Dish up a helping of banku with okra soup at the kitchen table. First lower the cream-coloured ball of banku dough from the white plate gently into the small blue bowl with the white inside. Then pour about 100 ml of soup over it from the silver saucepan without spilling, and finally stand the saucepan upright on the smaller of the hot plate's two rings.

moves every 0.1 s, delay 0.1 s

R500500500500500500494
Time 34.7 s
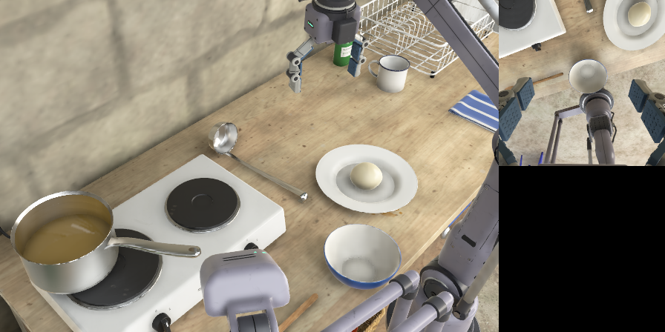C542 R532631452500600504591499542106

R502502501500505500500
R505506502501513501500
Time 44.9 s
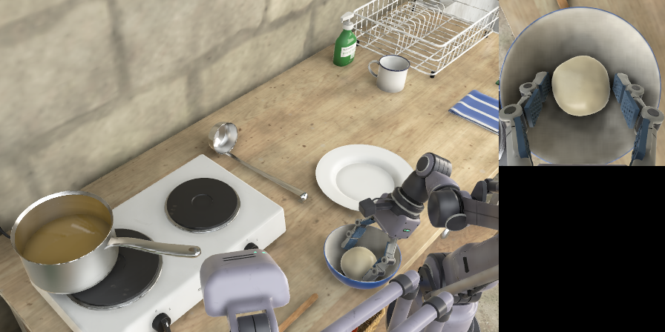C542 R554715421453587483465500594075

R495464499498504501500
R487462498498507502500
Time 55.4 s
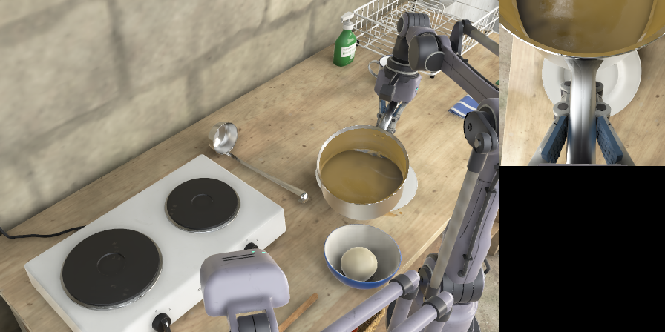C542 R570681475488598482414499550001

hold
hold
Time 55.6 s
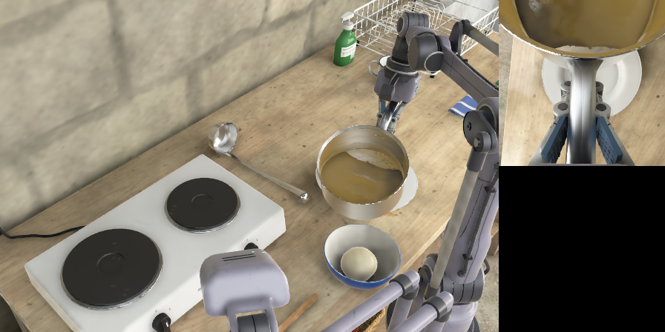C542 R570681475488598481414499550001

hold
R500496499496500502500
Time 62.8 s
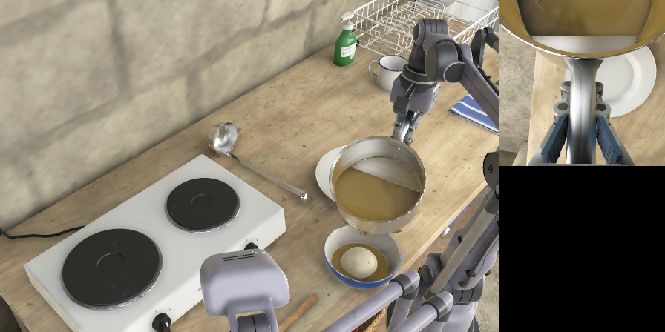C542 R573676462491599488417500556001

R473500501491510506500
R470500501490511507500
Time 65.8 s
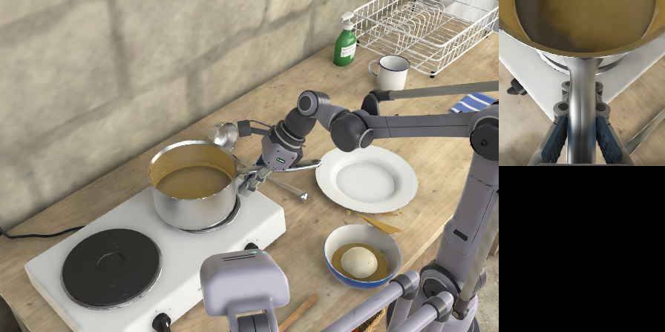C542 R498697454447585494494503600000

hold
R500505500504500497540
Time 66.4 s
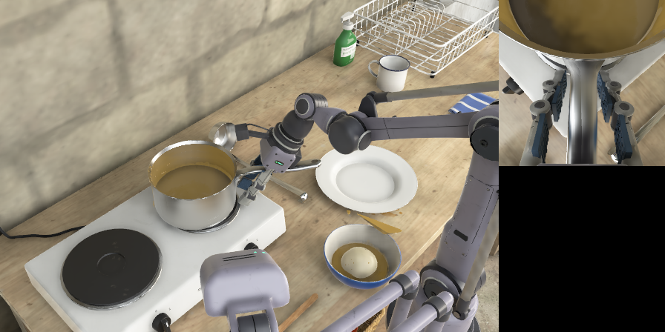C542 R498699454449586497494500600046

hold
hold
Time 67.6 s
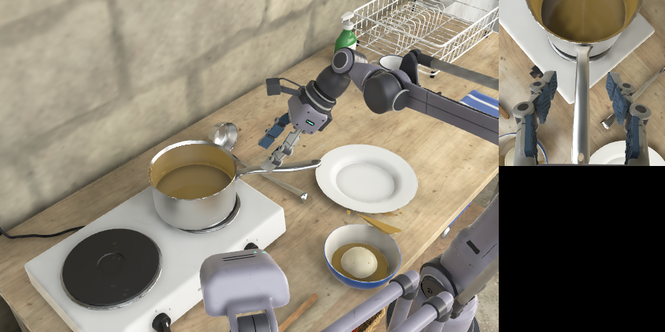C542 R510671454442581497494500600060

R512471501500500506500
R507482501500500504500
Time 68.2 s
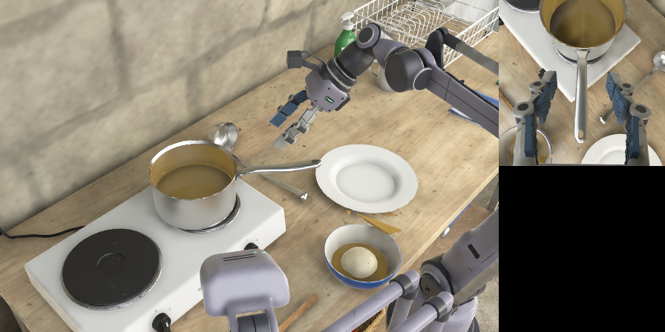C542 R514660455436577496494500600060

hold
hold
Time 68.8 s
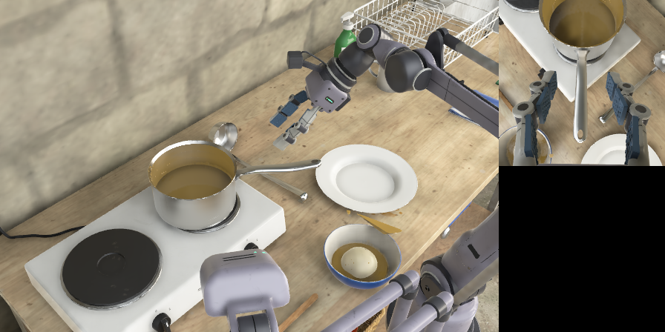C542 R514661455436577496494500600060

hold
hold
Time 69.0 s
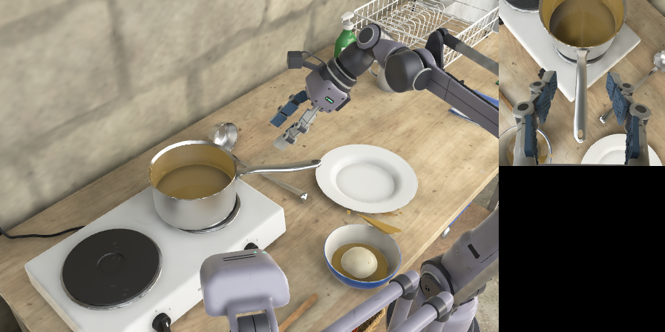C542 R514661455436577496494500600060

hold
hold
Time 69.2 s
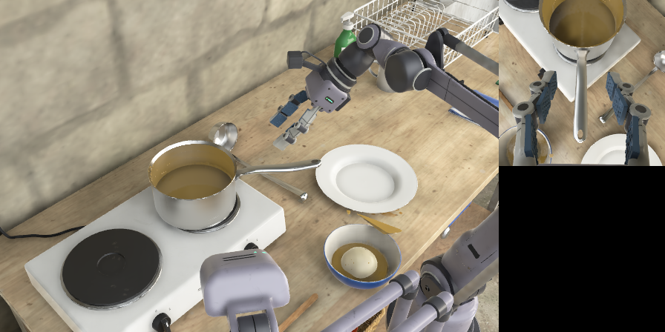C542 R514661455436577496494500600060

hold
hold
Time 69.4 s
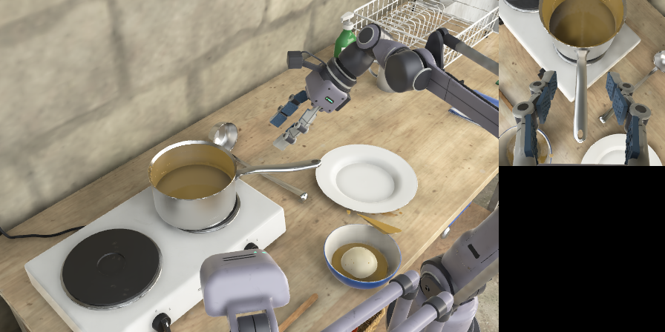C542 R514661455436577496494500600060

hold
hold
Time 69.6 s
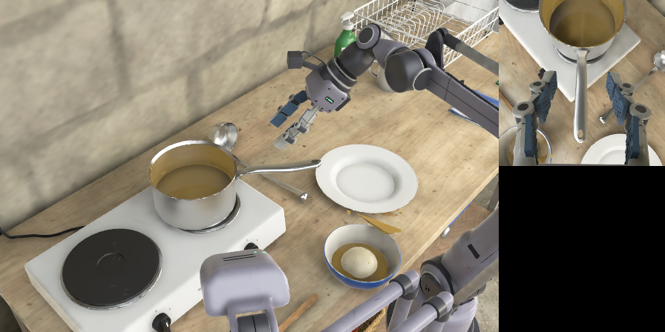C542 R514661455436577496494500600060

hold
hold
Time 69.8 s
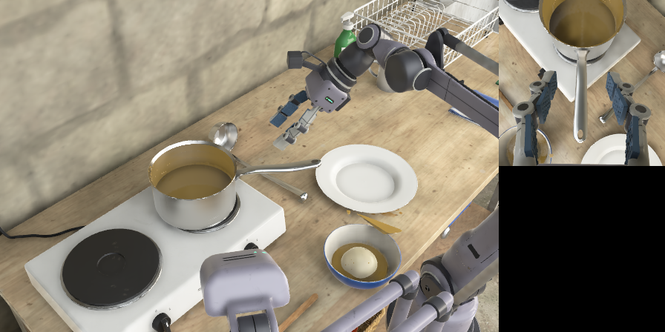C542 R514661455436577496494500600060

hold
hold
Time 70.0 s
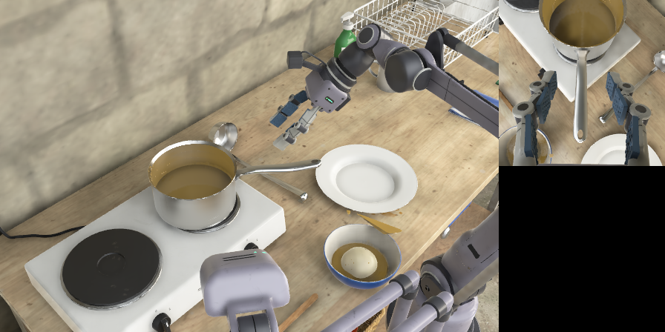C542 R514661455436577496494500600060

done
